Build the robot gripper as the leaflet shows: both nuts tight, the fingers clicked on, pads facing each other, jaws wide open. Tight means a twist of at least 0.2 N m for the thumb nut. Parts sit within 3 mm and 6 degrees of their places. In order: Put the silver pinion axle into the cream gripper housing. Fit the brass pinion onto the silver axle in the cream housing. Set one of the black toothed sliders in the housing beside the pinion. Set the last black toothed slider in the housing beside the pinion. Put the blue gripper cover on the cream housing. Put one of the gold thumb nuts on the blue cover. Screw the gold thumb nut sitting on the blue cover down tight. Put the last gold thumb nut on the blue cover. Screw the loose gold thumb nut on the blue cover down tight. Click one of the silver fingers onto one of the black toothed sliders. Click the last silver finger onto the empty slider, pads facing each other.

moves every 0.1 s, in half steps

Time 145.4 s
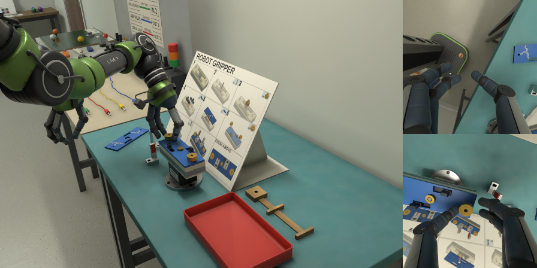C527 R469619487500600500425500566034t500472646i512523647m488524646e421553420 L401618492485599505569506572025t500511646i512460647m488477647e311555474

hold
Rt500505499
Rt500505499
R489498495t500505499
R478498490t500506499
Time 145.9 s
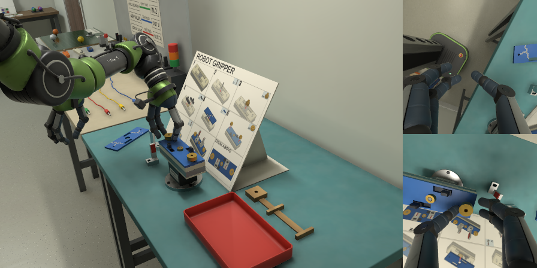C527 R469619486500600500425500566033t500473646i512523647m488524646e421553420 L401618492485599505569506572025t500511646i512460647m488477647e311555474

R467498493
R461498501
R453498510t500506498
R444498516t500507498
R471498541
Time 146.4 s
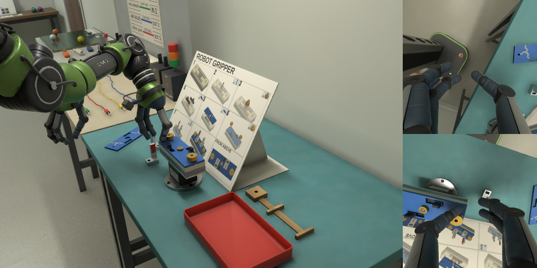C527 R460619487500600500425500566029t500478645i512523647m488524646e417555418 L401618491485599505569506572025t500511646i512460647m488477647e311555474

R514500571t500499500
R553498562t500497501
R572496510t500496501
R556498460
R524498437
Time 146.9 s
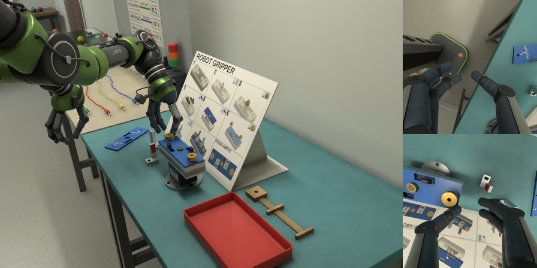C527 R469619494500600499425500566031t500476645i512523647m488524646e423547427 L401618492485599505569506572025t500511646i512460647m488477647e311555474

R489496443
R470498457
R462500478
R460500496
R456498510t500504499
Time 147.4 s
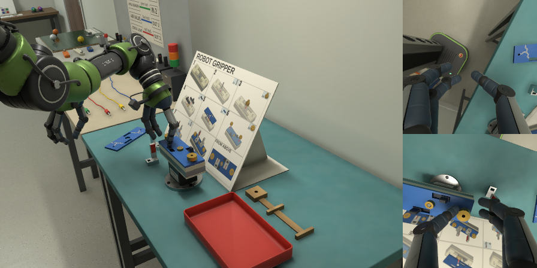C527 R465619485500600500425500566035t500472646i512523647m488524646e419555418 L401618491485599505569506572025t500511646i512460647m488477647e311555474

R448498514t500505499
R464498534t500506499
R505500563
R545498567t500499500
R569498523
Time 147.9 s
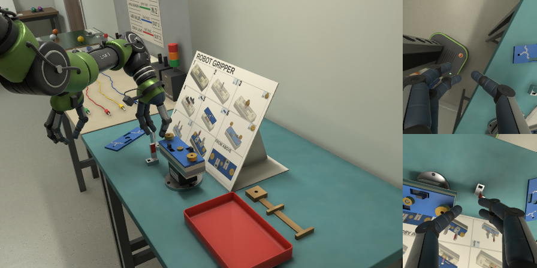C527 R462619495500600499425501566030t500477645i512523647m488524646e420548427 L401618492485599506569506572025t500511646i512460647m488477647e311555474

R562498471
R532498440
R496496440
R473498454
R462500473
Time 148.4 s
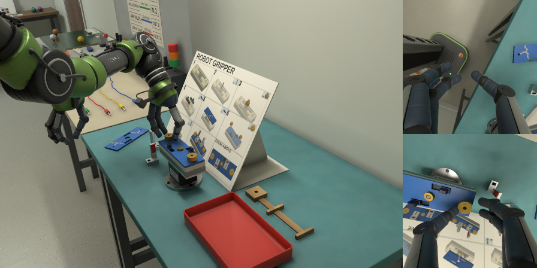C527 R469619487500600500425500566034t500472646i512523647m488524646e421553420 L401618491485599506569506572025t500511646i512460647m488477647e311555474

R461500494t500503500
R458498506t500504500
R450498511t500505500
R459498526t500506499
R493500559
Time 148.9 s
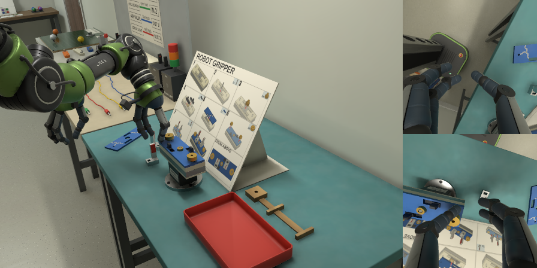C527 R459619488500600500425500566031t500476646i512523647m488524646e416555418 L401618492485599505569506572025t500511646i512460647m488477647e311555474

R538498567t500500499
R580498528t500499500
R584498476t500498500
R538498444
R487496442
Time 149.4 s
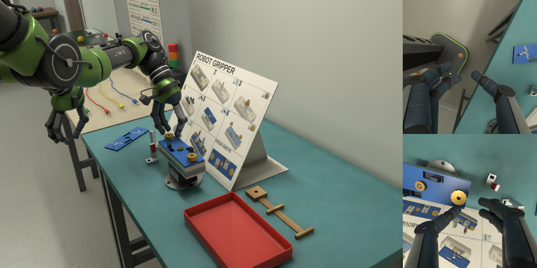C527 R472619491500600499425500566031t500475645i512523647m488524646e424549425 L401618492485599505569506572025t500511646i512460647m488477647e311555474

R460498455
R459498476
R461500494t500503500
R460500507t500504500
R452500512t500505500
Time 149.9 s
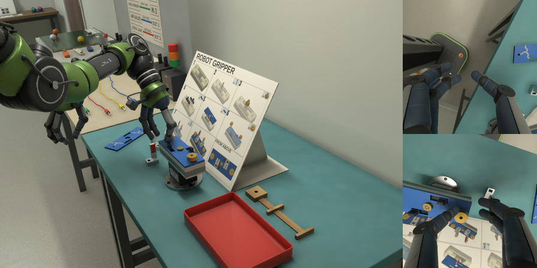C527 R464619486500600500425500566035t500471646i512523647m488524646e418555418 L401618492485599505569506572025t500511646i512460647m488477647e311555474

R459498526t500506499
R494498558
R538498567t500500499
R580498528
R584498476t500498500
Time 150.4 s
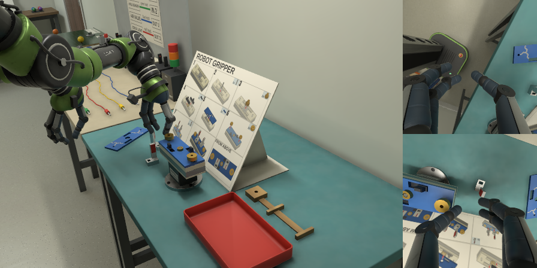C527 R465619496500600499425501566030t500476645i512523647m488524646e422547428 L401618492486599505569506572025t500511646i512460647m488477647e311555474

R540498445
R492496445
R476498463
R484498485
hold
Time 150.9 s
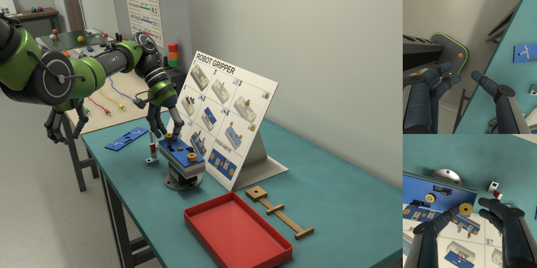C527 R469619487500600500425500566034t500473646i512523647m488524646e421553420 L401618491485599506569506572025t500511646i512460647m488477647e311555474

Rt500503500
R498500499
Rt500505500
Rt500505499
R492500497t500505499
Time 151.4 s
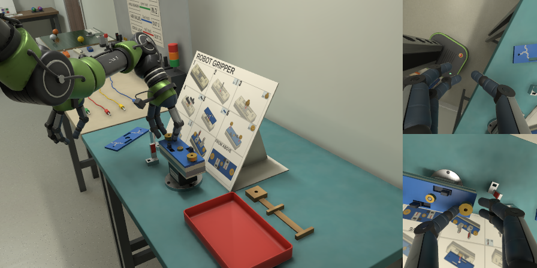C527 R469619487500600500425500566033t500473646i512523647m488524646e421553420 L401618492485599505569506572025t500511646i512460647m488477647e311555474

R481500493
R470500491t500505499
R463500498
R458500506t500507498
R450498511
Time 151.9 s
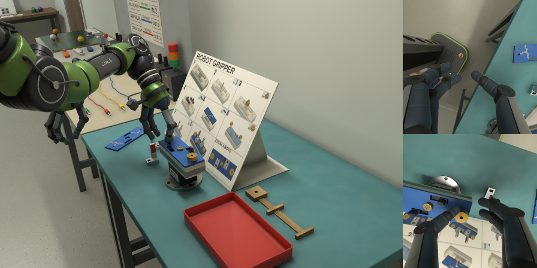C527 R464619485500600499425501566033t500473646i512523647m488524646e418555418 L401618491485599506569506572025t500511646i512460647m488477647e311555474

R458498528t500507498
R493500559t500502500
R538498567t500497501
R583498527t500496501
R584498476
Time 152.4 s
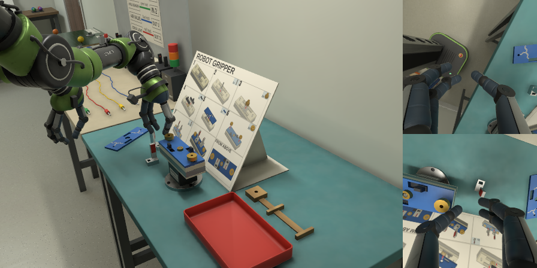C527 R466619496500600499425501566030t500477645i512523647m488524646e422547428 L401618492485599505569506572025t500511646i512460647m488477647e311555474

R538498444
R487496442
R462498456
R459498476
R460500496
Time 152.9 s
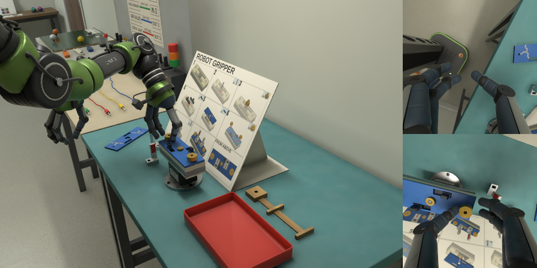C527 R467619485500600500425500566034t500472646i512523647m488524646e420554418 L401618491485599506569506572025t500511646i512460647m488477647e311555474

R458500506t500504499
R450500511t500505499
R458498525t500506499
R493498559
R538498567t500501500
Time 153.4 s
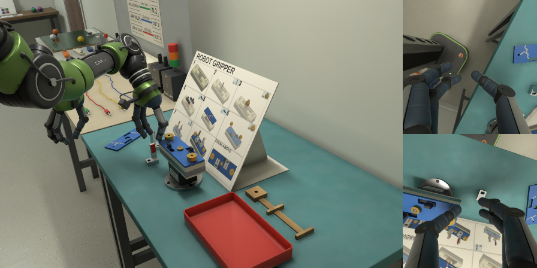C527 R459619490500600500425501566030t500476645i512523647m488524646e417553422 L401618492485599505569506572025t500511646i512460647m488477647e311555474

R581498529t500499500
R584498476t500498500
R540498445
R487498442
R460498455
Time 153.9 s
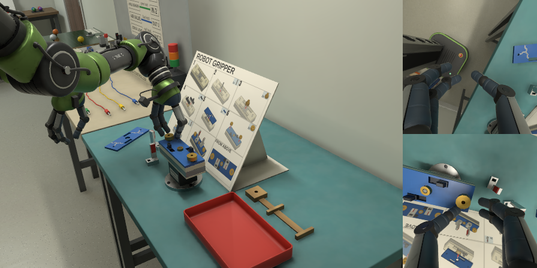C527 R471619489500600500425500566032t500474645i512523647m488524646e422551422 L401618492485599505569506572025t500511646i512460647m488477647e311555474

R459498476
R461500494t500503500
R460500507t500504500
R452500512t500506500
R458498525t500507499
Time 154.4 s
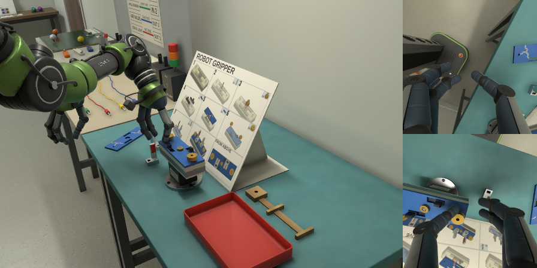C527 R461619486500600500425500566034t500473646i512523647m488524646e417555418 L401618492485599505569506572025t500511646i512460647m488477647e311555474

R491498558
R521498575t500500499
R524496556t500498500
hold
R502498501
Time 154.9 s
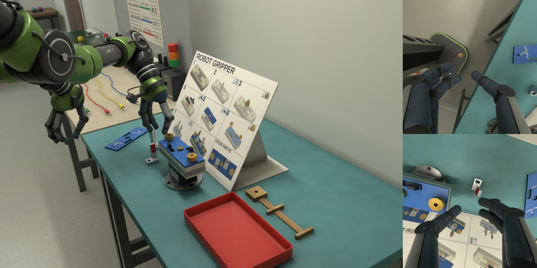C527 R462619498500600499425501566031t500476645i512523647m488524646e420546430 L401618492485599505569506572025t500511646i512460647m488477647e311555474

hold
hold
R541498477
R578500457
R557500441
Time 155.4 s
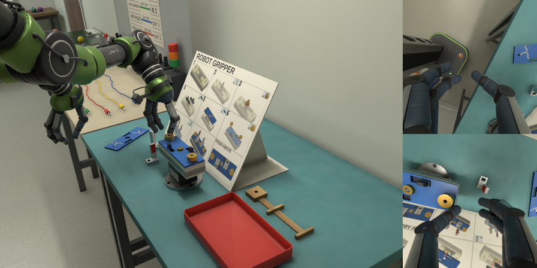C527 R469619495500600500425500566031t500475645i512523647m488524646e423546428 L401618492486599505569506572025t500511646i512460647m488477647e311555474

R503498440
R466498452
R458498469
R460498488
R459500505t500504499
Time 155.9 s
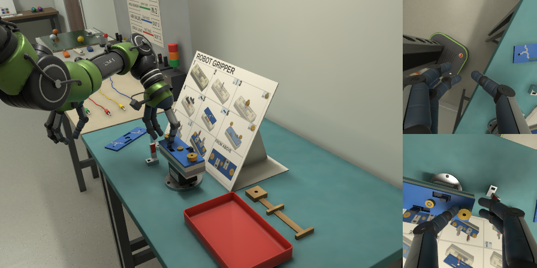C527 R466619485500600500425500566035t500471646i512523647m488524646e419555418 L401618491485599505569506572025t500511646i512460647m488477647e311555474

R453500510t500505499
R452498519t500506499
R480498549t500506499
R523498572t500501500
R570498543t500499500
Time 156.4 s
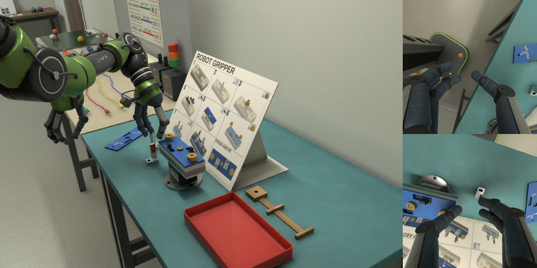C527 R460619493500600500425501566029t500477645i512523647m488524646e418550425 L401618492485599506569506572025t500511646i512460647m488477647e311555474

R592498490t500498500
R557498449
R501496439
R465498451
R458498469
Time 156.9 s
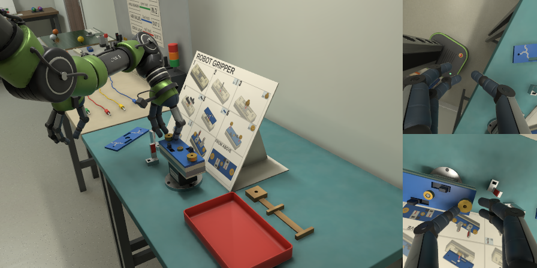C527 R469619487500600500425500566034t500473646i512523647m488524646e421553420 L401618491485599506569506572025t500511646i512460647m488477647e311555474

R459500490
R461500506t500504500
R455500511
R453498517t500507499
R481498547t500505499
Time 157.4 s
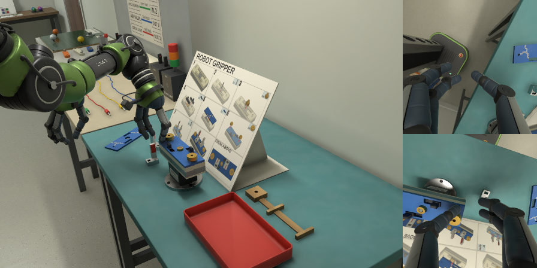C527 R460619487500600500425500566031t500475646i512523647m488524646e417555418 L401618492485599505569506572025t500511646i512460647m488477647e311555474

R522498569t500501500
R570498543t500499500
R592498490t500498500
R556498450
R502496442
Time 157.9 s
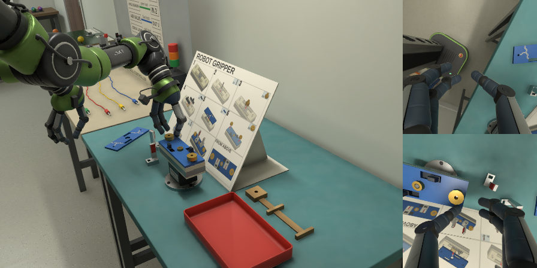C527 R472619492500600499425500566031t500475645i512523647m488524646e424548426 L401618492485599505569506572025t500511646i512460647m488477647e311555474

R476498456
hold
hold
hold
Rt500503500
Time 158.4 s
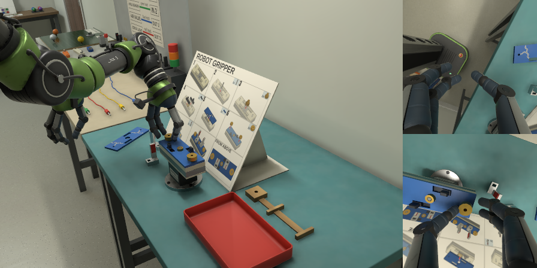C527 R469619487500600500425500566034t500472646i512523647m488524646e421553420 L401618492485599505569506572025t500511646i512460647m488477647e311555474

Rt500504499
Rt500505499
R494498498
R485500493t500505499
R473500490
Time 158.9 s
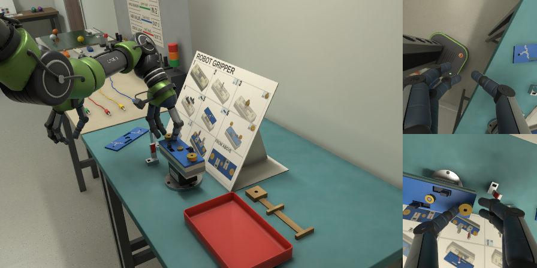C527 R469619487500600500425500566034t500473646i512523647m488524646e421553420 L401618492485599505569506572025t500511646i512460647m488477647e311555474

R464500493t500506499
R457498504t500507499
R453498510t500508499
R452498519t500509498
R481500547
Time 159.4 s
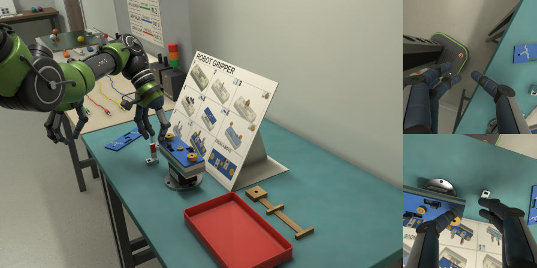C527 R460619487500600500425500566028t500479645i512523647m488524646e417555418 L401618492485599505569506572025t500511646i512460647m488477647e311555474

R523500572t500498500
R570498543t500496501
R592496490t500495501
R557498449
R506496439
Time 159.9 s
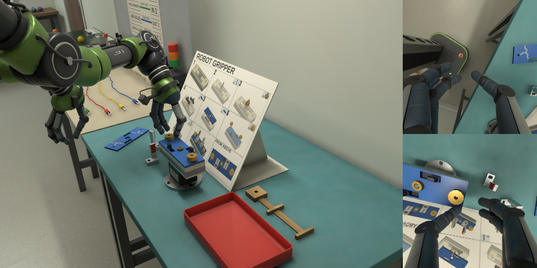C527 R472619492500600499425500566031t500475645i512523647m488524646e424548426 L401618492485599505569506572025t500511646i512460647m488477647e311555474

R485498450
R494498468500496500500
R505498484500482500500t500501500
R507498493500462500500
R504498498500438500500
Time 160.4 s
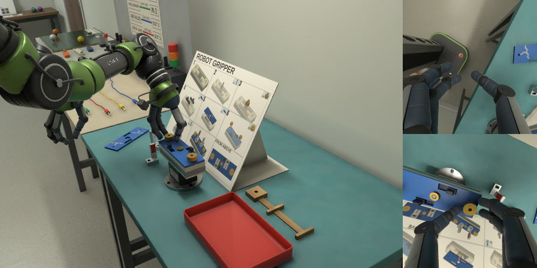C527 R471619485500600500418500557032t500475646i512523647m488524646e421554417 L401618492485599505569506572025t500511646i512460647m488477647e311555474

R501498498500420500500
R499498497500408500500
R499498497501404498500
R498498499503404499500
R498498499503406499500
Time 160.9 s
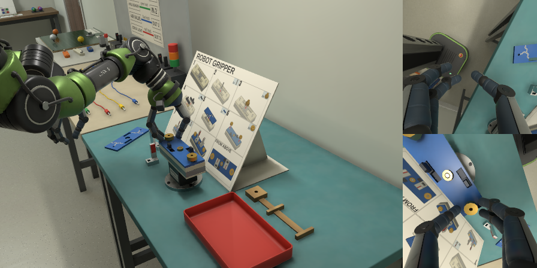C527 R471619486500600499400500491031t500475646i512523647m488524646e416561407 L401618492485599505569506572025t500511646i512460647m488477647e311555474

R500498500503418499500
R501498498501436498500
R500498500500462500500
R499500497500482500500
hold
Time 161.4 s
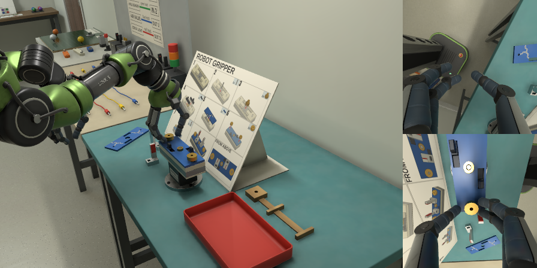C527 R471619486500600499414500449031t500475646i512523647m488524646e415563401 L401618492485599505569506572025t500511646i512460647m488477647e311555474

hold
hold
R498498496502502501500t500505500i500495500m500496501
hold
Rt500505500i500495500m500496500
Rt500505500i500495500m500494500
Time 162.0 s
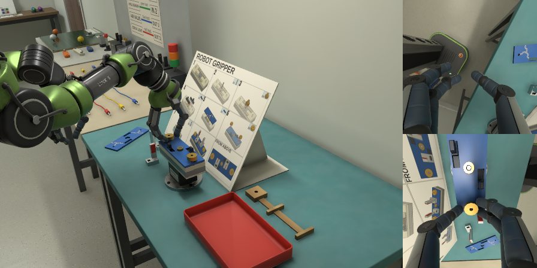C527 R471619486500600500414500449023t500480646i512519647m488520647e415563400 L401618492485599505569506572025t500511646i512460647m488477647e311555474

Rt500505500i500495500m500494500
Rt500505500i500499500m500495500
Rt500506498i500495498m500496498
R498500499500502500500t500517492i500486494m500487494
R498500499500516500500t500526486i500478491m500480491
R499498497500534500500t500528484i500477490m500478490
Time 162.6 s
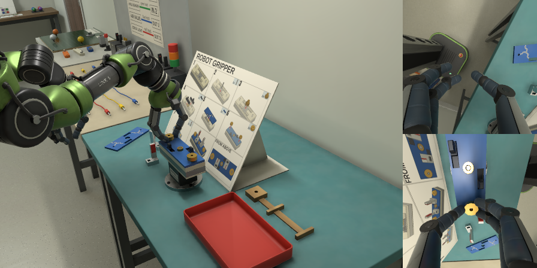C527 R471619486500600500413500452016t500484645i512516646m488517646e415563401 L401618492485599505569506572025t500511646i512460647m488477647e311555474

R498498496501554498500t500527485m500478490
R497498498501568498500m500477490
R496496500501578498500m500475489
R497496501500578500500i500481491
R497496501500570500500
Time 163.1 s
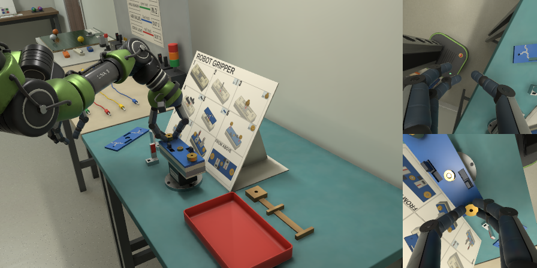C527 R471619485500600501400500500013t500485644i512513646m488518646e416561407 L401618492485599506569506572025t500511646i512460647m488477647e311555474

R499496502500556500500
R497496501500534500500
hold
hold
hold
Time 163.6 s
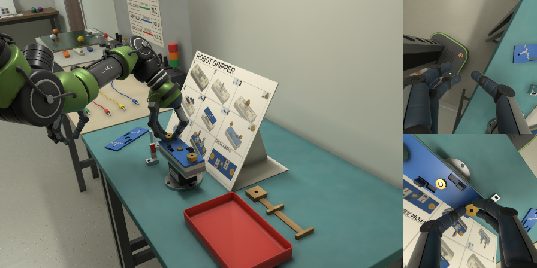C527 R471619485499600501403499525013t500485644i512513646m488517646e418559411 L401618492485599505569506572025t500511646i512460647m488477647e311555474

R499496502501514498500
R497496501501528498500
R497496501500542500500
R499496502500550500500t500525488i500482492
R499496502500548500500
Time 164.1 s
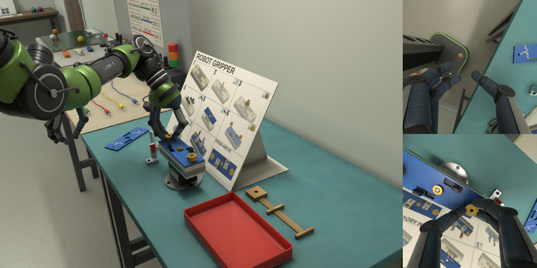C527 R471619485499600501411499545013t500485644i512513645m488517646e419557414 L401618492485599505569506572025t500511646i512460647m488477647e311555474

R499496502498540499500
R499496502500526500500
hold
hold
hold
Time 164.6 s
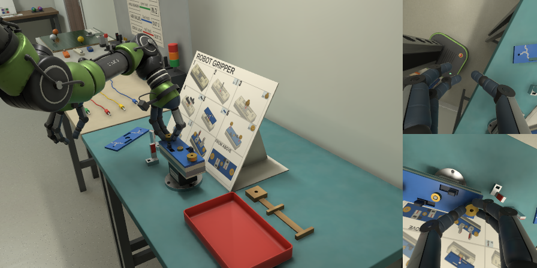C527 R471619485499600500420499561013t500485644i512513645m488517646e421554417 L401618492485599505569506572025t500511646i512460647m488477647e311555474

R499496502501514498500
R499496502501528498500
R499496502500544500500
R499496502500552500500
R501496503500550500500
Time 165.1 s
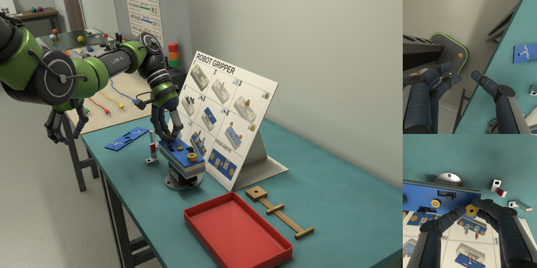C527 R470619484499600500435499576013t500485644i512511645m488518646e423552420 L401618492485599505569506572025t500511646i512460647m488477647e311555474

R503496502500542500500t500526487i500486494m500474488
R505496503500526500500
Ri500490495m500473487
R507496504501504498500
hold
